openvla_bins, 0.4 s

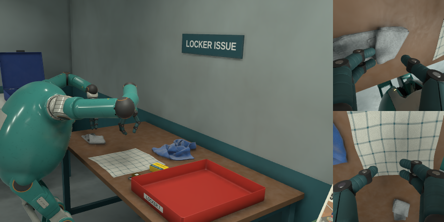R -201 109 1768, -4 97 23, -83 10 -55, 40, tips 0 -29 145, 12 28 146, -12 28 147. L -448 98 2046, 11 99 -9, 40 -12 -91, 47, tips 0 32 145, 12 -32 147, -12 -32 146. Base. Camera 1472, 3 -97 -23

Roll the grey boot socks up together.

128 128 128 128 128 128 80 128 128 128 128 128 128 128 128 128 144 132 96 186 124 151 93 128 128 128 128 128 128 128 128 128 128 128 128
